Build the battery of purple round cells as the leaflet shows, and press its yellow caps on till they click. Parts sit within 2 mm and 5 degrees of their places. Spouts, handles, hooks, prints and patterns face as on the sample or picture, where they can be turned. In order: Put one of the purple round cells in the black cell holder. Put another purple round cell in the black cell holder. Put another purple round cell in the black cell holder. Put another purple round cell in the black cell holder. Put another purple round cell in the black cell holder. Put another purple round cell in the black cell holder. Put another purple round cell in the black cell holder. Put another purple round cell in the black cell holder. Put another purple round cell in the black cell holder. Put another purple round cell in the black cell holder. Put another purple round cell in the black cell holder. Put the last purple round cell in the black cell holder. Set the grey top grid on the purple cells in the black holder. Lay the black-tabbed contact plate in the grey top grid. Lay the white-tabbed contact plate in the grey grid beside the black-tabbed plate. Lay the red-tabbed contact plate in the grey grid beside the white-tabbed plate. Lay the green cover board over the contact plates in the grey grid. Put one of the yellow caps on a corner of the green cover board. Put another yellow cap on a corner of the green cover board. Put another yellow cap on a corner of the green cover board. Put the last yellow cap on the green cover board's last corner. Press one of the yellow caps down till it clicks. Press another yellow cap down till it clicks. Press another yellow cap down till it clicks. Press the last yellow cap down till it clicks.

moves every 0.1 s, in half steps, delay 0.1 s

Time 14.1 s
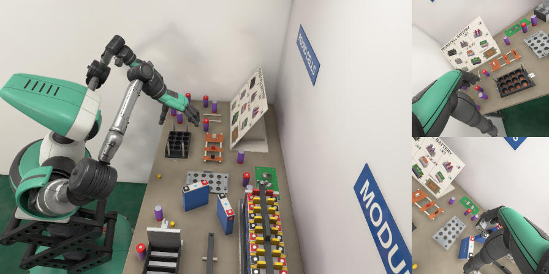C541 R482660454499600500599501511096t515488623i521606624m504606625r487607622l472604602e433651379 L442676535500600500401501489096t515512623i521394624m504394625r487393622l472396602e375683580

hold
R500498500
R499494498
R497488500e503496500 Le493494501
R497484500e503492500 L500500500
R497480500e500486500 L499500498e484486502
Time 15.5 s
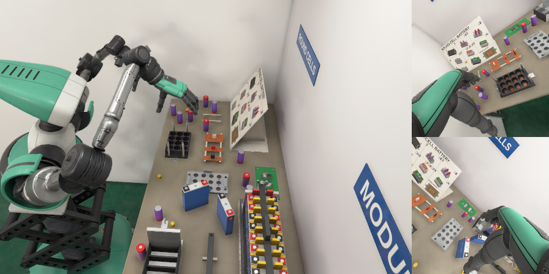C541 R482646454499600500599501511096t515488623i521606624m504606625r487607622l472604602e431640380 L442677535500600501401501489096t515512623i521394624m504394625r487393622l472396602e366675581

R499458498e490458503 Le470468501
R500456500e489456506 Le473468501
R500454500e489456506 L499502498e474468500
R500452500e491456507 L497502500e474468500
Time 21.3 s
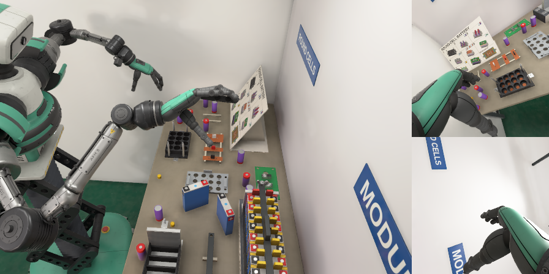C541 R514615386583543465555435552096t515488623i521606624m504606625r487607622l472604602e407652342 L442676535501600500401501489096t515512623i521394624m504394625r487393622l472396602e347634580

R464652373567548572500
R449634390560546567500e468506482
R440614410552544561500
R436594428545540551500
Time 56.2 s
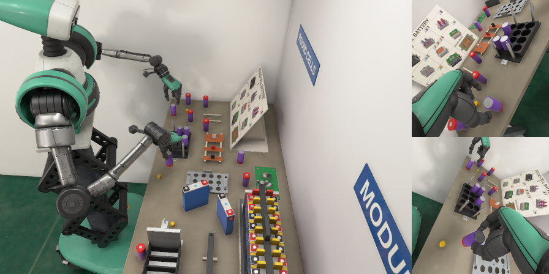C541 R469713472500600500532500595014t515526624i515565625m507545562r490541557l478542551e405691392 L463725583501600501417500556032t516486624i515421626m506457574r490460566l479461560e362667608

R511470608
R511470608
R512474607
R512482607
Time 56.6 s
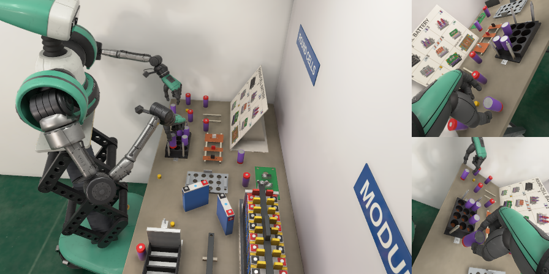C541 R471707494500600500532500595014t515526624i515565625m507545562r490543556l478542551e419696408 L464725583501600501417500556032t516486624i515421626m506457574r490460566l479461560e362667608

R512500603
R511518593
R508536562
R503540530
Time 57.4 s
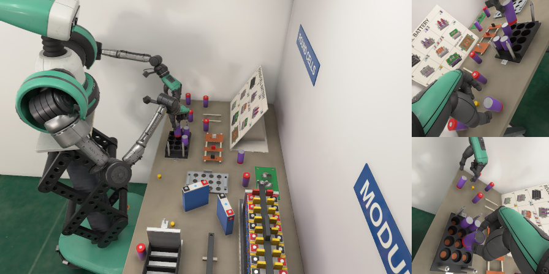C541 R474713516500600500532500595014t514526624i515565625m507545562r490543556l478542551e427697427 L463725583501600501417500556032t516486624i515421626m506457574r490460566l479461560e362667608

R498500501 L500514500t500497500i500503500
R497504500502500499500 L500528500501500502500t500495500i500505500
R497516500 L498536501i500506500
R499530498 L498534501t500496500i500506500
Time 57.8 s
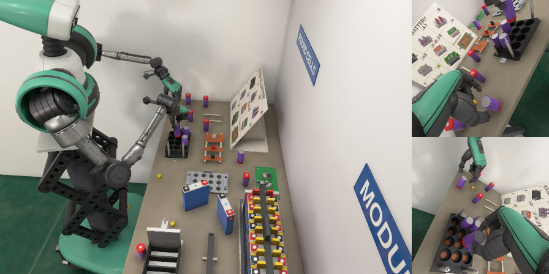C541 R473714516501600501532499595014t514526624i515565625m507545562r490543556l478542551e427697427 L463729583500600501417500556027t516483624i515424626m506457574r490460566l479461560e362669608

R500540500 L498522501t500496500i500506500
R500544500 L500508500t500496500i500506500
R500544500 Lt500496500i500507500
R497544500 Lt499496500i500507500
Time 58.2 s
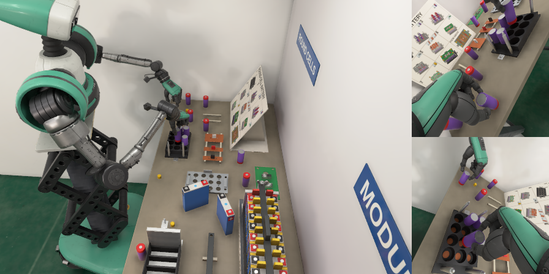C541 R474723516500600501532499595014t514526624i515565625m507545562r490543556l478542551e424698425 L463733584500600501417499556019t516478624i515431626m506457574r490460566l479461560e363671607

R499540498 Lt499496500i500507500
R500534500 Lt499500500i500503499
R500520500 Lt501493498i501508497r500499499l500500499
Lt501486496i502514495m500500497r500500497l500500498
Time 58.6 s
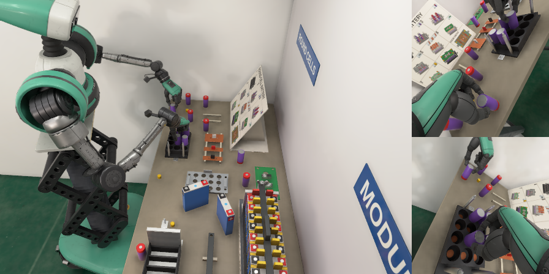C541 R473731516500600501532499595014t514526624i515565625m507545562r490543556l478542551e422699425 L463733584500600501417499556016t515477625i515435626m506457574r490460566l479461559e363671607

Lt502481495i503517494l501500497
Lm500500497r500500497
Lm500500497r500500497l501499497
Lm500500497r500500497
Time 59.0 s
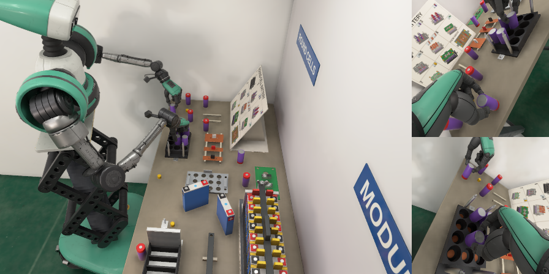C541 R473731516500600501532499595014t514526624i515565625m507545562r490543556l478542551e421699424 L463733584500600501417499556014t515475624i516437625m506457571r490460563l479461557e363671607

R500500500t501509498i501491498 L499488496m500500497r500500497l500500498
R500502500t501500500i500499500 L501472489500502500500m500500497r500500497l500500498
Rt500499500i500501500 L502452470500504500500
R499498498t500498500i500501500 L503438445500508500500m500500497r500499498l500499498
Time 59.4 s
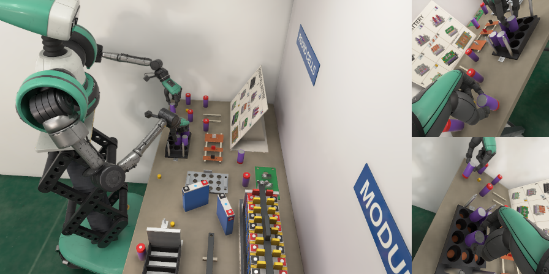C541 R473731516501600501532499595015t515525624i515566626m507545562r490543556l478542551e421699424 L464729582500600501417500556014t515475624i516437625m506456567r490460559l479460554e363670607

Rt500498500i500502500 L504432424501512502500
R500496497t500497500i500502500 L504434411501516502500
R502486499t500493500i500509500m500499504r500499504l500499503e498502507 L506434407500518500500m500499498r499499499l500499499
R502470499t500491500i500511500m500498507e503500508 L506436404500518500500
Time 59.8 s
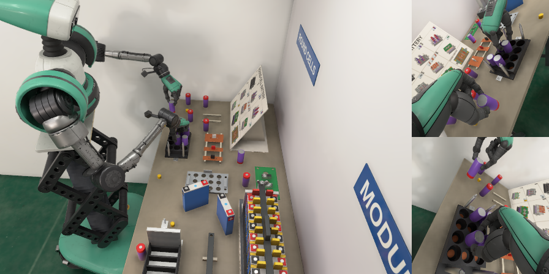C541 R473731516500600501532499595019t515523624i515569626m507545562r490543556l478542551e421699424 L464718569500600502422499562014t515475624i516437625m506456564r491459558l479459552e367670607

R515454496500506500500m499499508r500498507l501498506 L505440402500518500500
R545446486500514500500m499500506l500499503 L505446399498518501500t503482496r500499499
R573454476500524500500m500500505r500501503l500500503 L507468401498516501500
R589472471500532500500m500500503r500500502l500500502 L507502408500512500500
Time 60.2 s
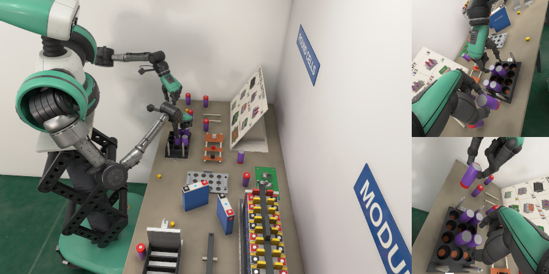C541 R479721514501600501538499593032t514514624i515579626m506544571r490541563l478540556e424698426 L466705547500600502431499573014t516475624i516437625m506455563r490458557l478459551e378675604

R592490469500536500500m500500502r500500502 L503532429499508498500
R586498471500538500500r500499502 L500544462r500499499
R580502473500538500500l501500501 L500538487
R577502475500538500500 L500520500
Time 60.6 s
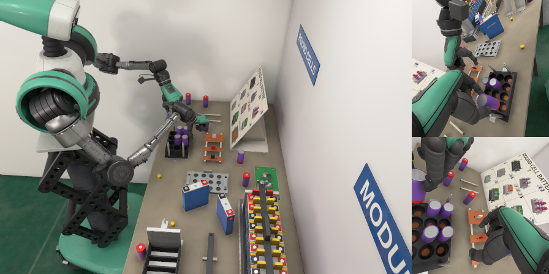C541 R497720508500600501560499580032t515514624i515579626m506543574r490541565l478540558e429696428 L467711534500600502435499576014t517475624i516436625m506455563r490458556l478459551e384681597

R577504475500538500500r500500501
R577504475499538498500l500499501e527480509
R576504474499538498500e532476505
R577504473500540497500e533472507
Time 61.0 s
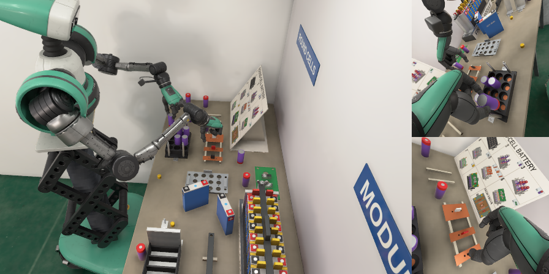C541 R513721503500600500579500561032t515514624i515579626m506543574r490541566l479539559e434693432 L467713534500600501435499576014t517475624i516436625m506455563r490457556l478459551e384682597

R579506474502538499500e537468509
R583504473502538499500e541462514
R588508470500538500500e547454514
R591508470500536500500e547450527
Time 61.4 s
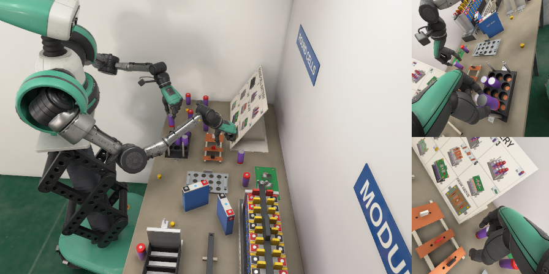C541 R530722498500600501593500538032t515514624i515579626m506543574r490541566l479539560e442686434 L467713534500600501435499576014t517475624i516436625m506455563r490457556l478459551e384682597

R582512472499530498500e537454535
R562514479500520497500
R537514489500510497500
hold
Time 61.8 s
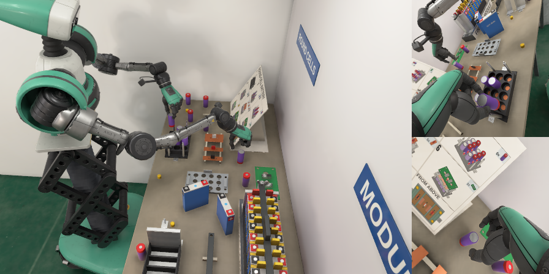C541 R545725493500600501598500520032t515514624i515579626m506543574r490541566l479539560e450677440 L467713535500600501435499576014t517475624i516436625m506455563r490457556l478459551e384682597

R502502499
R499498498500500500500
hold
R500508500t500505500i500494500 L502500499
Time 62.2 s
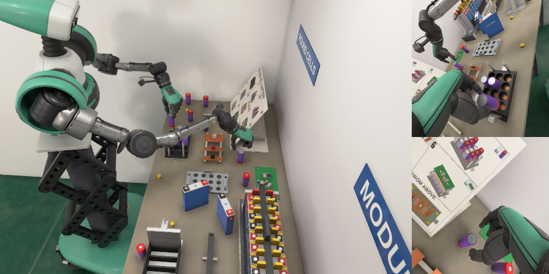C541 R546725492500600501598500519032t515514624i515579626m506543574r490541566l479539560e450675441 L467713534500600501435499576014t517475624i516436625m506455563r490457556l478459551e384682597

R500524500 L503502498502500499500
R500536500498500501500t500505500i500494500 L505510496
R500538500t500504500i500493500 L503524498502500499500
R500528500t500504500i500493500 L500536500
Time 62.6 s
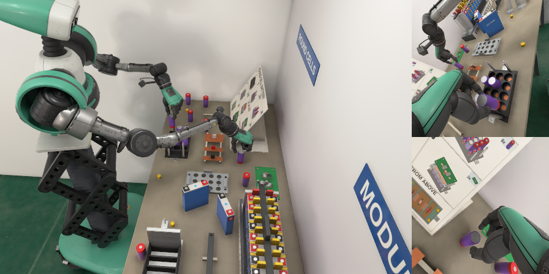C541 R546731492499600501598500519025t515519625i515574626m506543574r490541566l479539560e450675443 L468714534501600502435499576014t517475624i516436625m506455563r490457556l478459551e384682597

R500514500t500504500i500493500 L500542500
Rt500505500i500493500 L499542498
Rt500505500i500492500 L499544498
Rt500505500i501492500 L499542498
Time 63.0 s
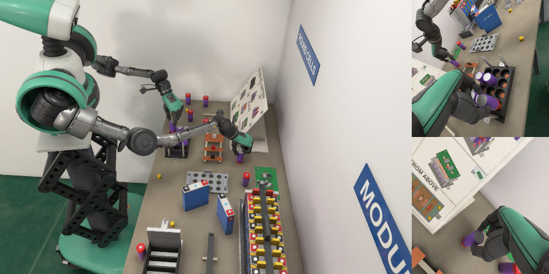C541 R546733493500600501598500519017t515523625i515566626m506543574r490541566l479539560e450675444 L468722534501600502435499576014t517475624i516436625m506455563r490457556l478459551e382684595

Rt500505499i501493498r500500499 L500540500
Rt501512497i502488496m500500498r500500497l500501498 L500530500
Rt502519494i503483493m500500497l501500497
Rt502519495r500500497l501501497
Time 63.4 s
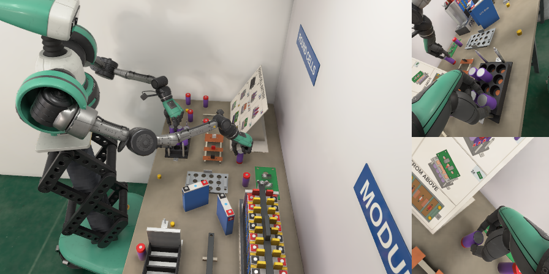C541 R546733493500600500598500519015t515524625i515563626m506544573r490541564l478539559e450675444 L468731534501600502435499576014t517475624i516436625m506455563r490457556l478459551e381686594

Rt502520495i503481494m500500497r500500497l501501497
Rm500500497r500500497
Rm500500497r500500497l500500498
R498496501m500500497r500500497l500500498 L500500500t501487497i501512497
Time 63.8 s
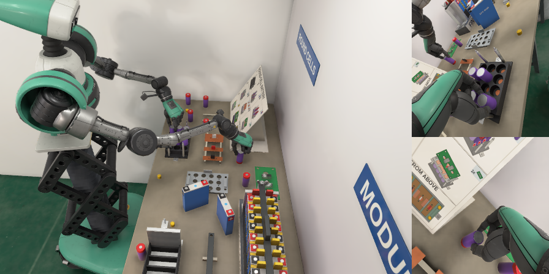C541 R546733493500600500598500519014t515524624i515563626m506544570r490541561l479540555e450675444 L468731534501600502435499576014t517475624i516436625m506455563r490457556l478459551e381686594

R496478501 Lt500495499i500504499
R485458504500498500500i503481493m500500497r500501497l500501498 Lt500501500i500499500
R459444512500490500500 Lt500502500
R428444521498482501500m500500497l500501498 Lt500502500i500499500
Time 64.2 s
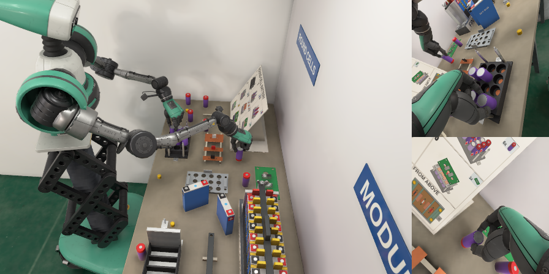C541 R544728493500600500598500520014t515524624i515563626m506544566r490541558l479541553e450676442 L468731534501600502435499576017t517477625i516435626m506455563r490457556l478459551e381686594

R404450527498476501500r499501499 L497498500t500502500i500498500
R392460531500470500500 L498492501t500505500i500493500m500500502r500501501l500501501
R389470533501466502500m500501499r499501499e466532453 L500476503t499510500i500488500m500501506r500503503l500501504
R387476535500464503500e470524458 L503462513502498499500t499507500r500502506l500501503
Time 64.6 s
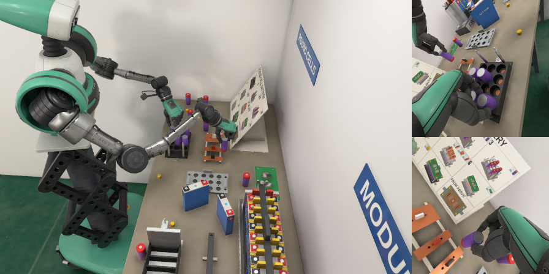C541 R525719499501600500593499538014t515524624i516563626m506544564r490542556l478541551e443685433 L468730534501600502435499576023t516480625i516430626m506456564r490458557l478459552e381686594

R387478535500464503500 L508462547505492496500i499493500m500500506r500501504l501501506
R386478536500462503500 L515474585511486494500m500500506r500500503
R387476535500462503500 L520486606515482491500r500500502l501501504
R387478535500464503500 L522494612517478489500r500500502l500500502
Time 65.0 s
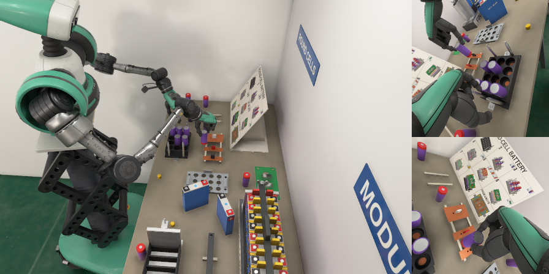C541 R502714505500600500580500560014t515524624i516563626m506545563r490542556l478541551e437689425 L470723546504600508430497571032t515486625i515421626m506456572r490460562l479461558e379681598

R387480535500466503500 L522498612519474485500m500500501r500500502l500500501
R387482535501466502500 L522502612520474484500r500500502
R387490535501470502500 L522502612522472486500r500500502
R396500533498474501500 L522502612522472486500r500500502
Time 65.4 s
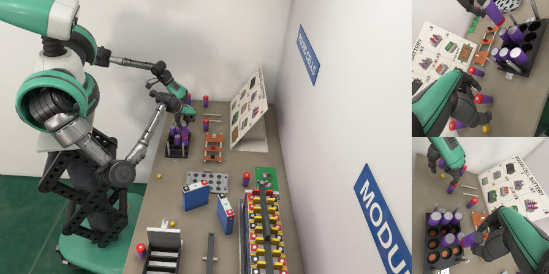C541 R480710512500600500564500577014t515524624i516563626m506545563r490542556l478541551e432692422 L475723570511597522418496558033t515486625i515421626m506456574r490460565l479461559e373675604

R421516526498482501500 L523502614522474486500
R451526515 L525502613520474487500
R477522506 L523506611519476488500
R494508502501498502500 L523506604516480488500
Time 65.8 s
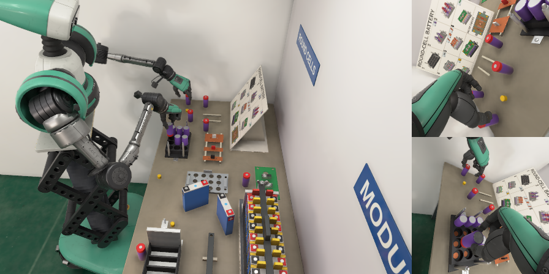C541 R466713516500600499556500583014t515524624i516563626m506545563r490542556l478541551e428695421 L479723591514592536410497543033t515486625i515421626m506456574r490460566l479461559e370672606

L517510583511486491500
L513514559508492494500
L506510531
hold
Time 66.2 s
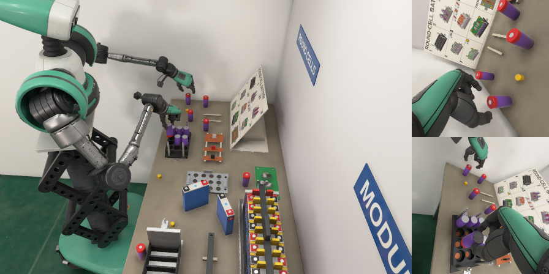C541 R465714516499600500555500583014t515524624i516563626m506545563r490542556l478541551e427695421 L482725610515588545405500532033t515486625i515421626m506456574r490460566l479461559e370671606

hold
hold
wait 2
L500500497
hold
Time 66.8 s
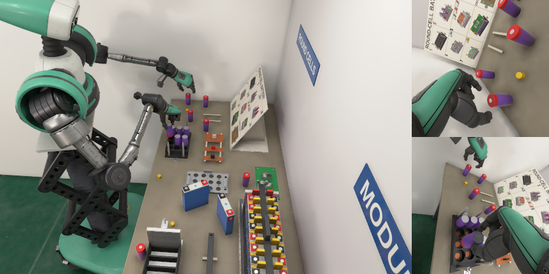C541 R465714516499600500555500583014t515524624i516563626m506545563r490542556l478541551e427695421 L482725610516588546405500532033t515486625i515421626m506456574r490460566l479461559e370672606

hold
hold
R501500502502500499500 L498512501t500495500i500505500
R504504502 L498526501501498502500
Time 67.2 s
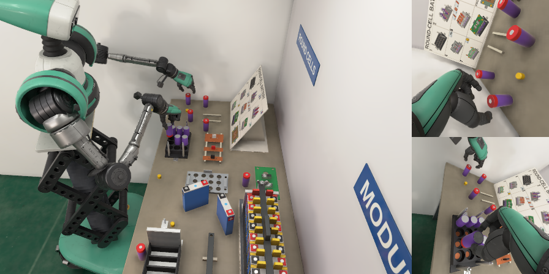C541 R465714516499600500555500583014t515524624i516563626m506545563r490542556l478541551e427695421 L482726610516588546405500532032t515486625i515421626m506456574r490460566l479461559e370672606

R503518500502500499500 L497534502t500495500i500506500
R502530499 L497530502t500496500i500506500
R500540500 L497520500t499496500i500506500
R500542500 Lt499496500i500507500
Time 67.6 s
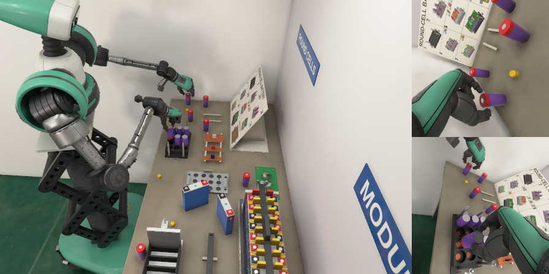C541 R466718517500600501555499583014t515524624i516563626m506545563r490542556l478541551e426696420 L482732610515587546405499532023t516480625i515428626m506456574r490460566l479461559e370674605

R500544500 Lt500495500i500507500
R500542500 Lt500495500i500507500
R500540500 Lt500495500i500507500
R499534498 Lt500496499i500506498
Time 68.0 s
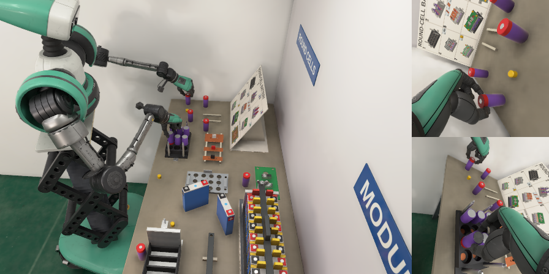C541 R466727517500600501555499583014t515524624i516563626m506545563r490542556l478541551e423697419 L482732610515587546405499532016t515476625i515434626m506456574r490460566l479461559e370675604

R499520498 Lt501489497i502512496m500500498r500499498l500500498
R500508500 Lt501482495i503517494m500500497r500500497
Lt502481495i503517494m500500497l501500497
R500498500 Lt502481495i503518494m500500497r500500497
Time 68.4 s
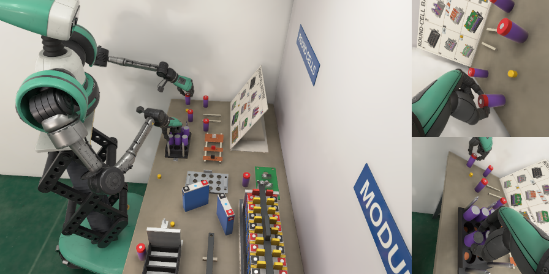C541 R466731517500600501555499583014t515524624i516563626m506545563r490542556l478541551e422698418 L482732610515587546405499532014t515476624i515436626m506456572r490460564l478461557e370675604

Lm500500497r500500497l501499498
Lt501481495m500500497r500500497l500500498
Rt501510498i501491497
R500500500t501500500i500499500 Lm500500497r500500497l500500498
Rt500499500i500501500 L500488500
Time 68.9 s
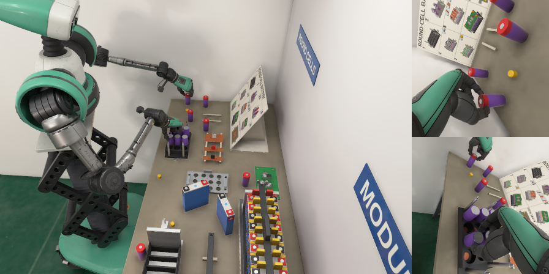C541 R466731517500600501555499583015t515524624i515563626m506545563r490542556l478541551e422698418 L482732610515587546405499532014t515475624i516437626m507456568r490460560l479460554e370675604

Rt500498500i500501500 L500468497
Rt500498500i500502500 L499444483m500500497r500499498l500499498
R499496498t500497500i500502500 L500428457
R499486498t500493500i500510499m500498503r500500503l500500502 L500426432
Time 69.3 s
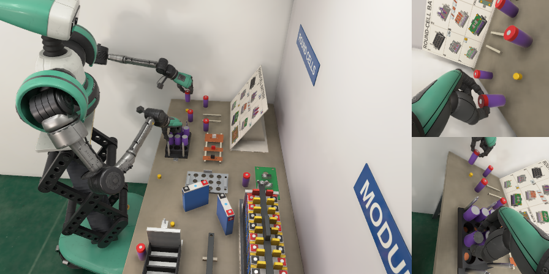C541 R466731517500600501555499583019t515521625i515566626m506545563r490542556l478541551e422698418 L482725608515587546405499532014t515475624i516437626m507456564r491459558l479460552e370673606

R500468497t500490500i500514499m500498505r500499504l500499503 L500436412t502481495m500499499r499499499l500499499
R514454489500502500500t500493500m500499509r501497504l501498506 L500452399
R537444473500506500500t500498500i500505500m500500506r500499505l501498505 L500466393
R564452455500510500500t500501500m500501505r500500504l500500503 L501472390r500498499
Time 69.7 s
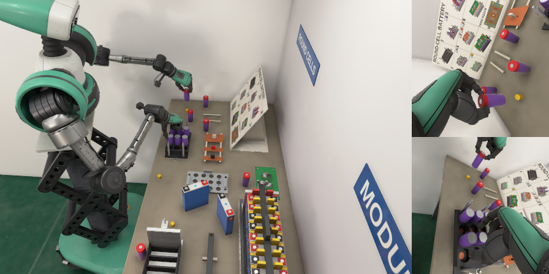C541 R467724515500600501556499583033t515513625i515579625m507543570r490540560l478540556e423697418 L482713590515587546405499531015t515475624i516437626m507455563r490458556l478458551e372674605

R580466443500512500500t500502500m500501503r500501503l500500502 L500476386
R589482435500514500500r500500502l500500502 L500476386
R591490434500516500500r500500502 L501476388
R591496434500518500500 L499476389
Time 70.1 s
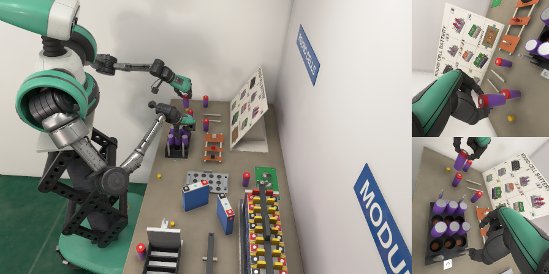C541 R484718504500600501563499578032t515514625i515579625m506544574r490541564l478539559e428693414 L482709567515587546405499531015t515475624i516437626m507455563r490457556l478458551e381682597

R591498434500518500500r500500501 L499476389
R591500434500520500500 L499480389500502500500
R591500434500520500500 L501484388
R591498434499520498500 L501500390
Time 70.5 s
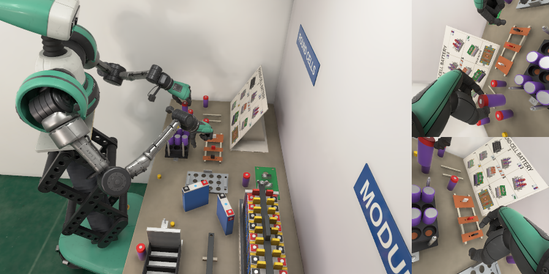C541 R503718491500600501573499568032t515514625i515579625m506544574r490540566l478539559e432689411 L482705544515587546405499532015t515475624i516437626m507455563r490457556l478458551e392689585

R591498434499520498500 L500518396
R591498434500520500500 L498536420
R591498434500520500500 L499542453
R589500435499518498500 L499536483
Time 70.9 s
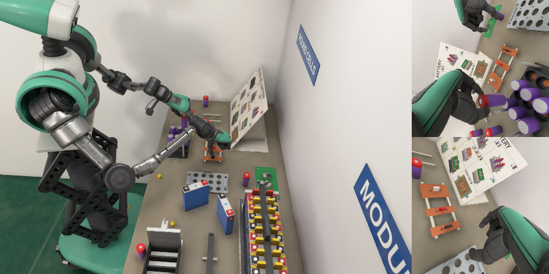C541 R522718477499600501582500558032t515514625i515579625m506544574r490540566l478539559e436685411 L483709525515587547405499532015t515475624i516437626m507455563r490457556l478458551e400693572

R589504435499516498500 L498518497
R589508438499516498500
R586516441499514498500
R569526451499510498500 L500500500
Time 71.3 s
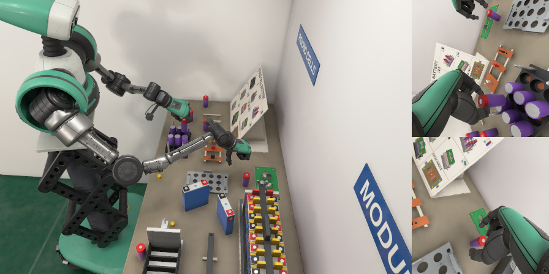C541 R540719464500600501588500548032t515514625i515579625m506544574r490540566l478539559e443680414 L482713524515587546405499532015t515475624i516437626m507455563r490457556l478458551e399695571

R545534467499506498500
R522530483
R506516495
R500504500
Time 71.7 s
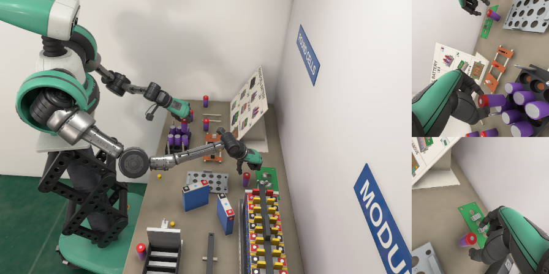C541 R549725458500600500590500544032t515514625i515579625m506544574r490540566l478539559e448676419 L483713524515587546405499532015t515475624i516437626m507455563r490457556l478458551e399695571

hold
hold
L504500499
L508504497498500501500
L505516496
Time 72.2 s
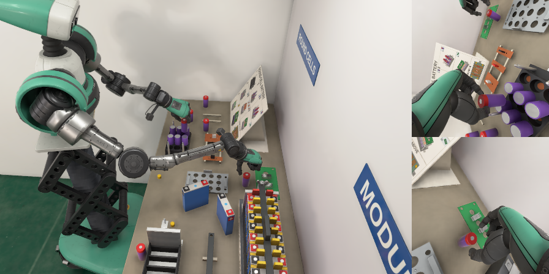C541 R549725458500600500590500544032t515514625i515579625m506544574r490540566l478539559e448676419 L483713524515587546405499532015t515475624i516437626m507455563r490457556l478458551e399695571

L502530499
L500542500
L500544500499500498500
L499546498
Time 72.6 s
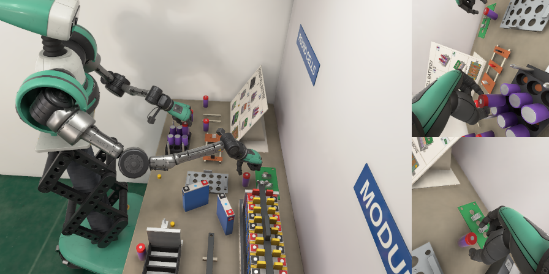C541 R549725458500600500590500544032t515514625i515579625m506544574r490540566l478539559e448676419 L484718524514588546405499532015t515475624i516437626m507455563r490457556l478458551e398695570

L499546498
L500542500
L498536501
L498520501
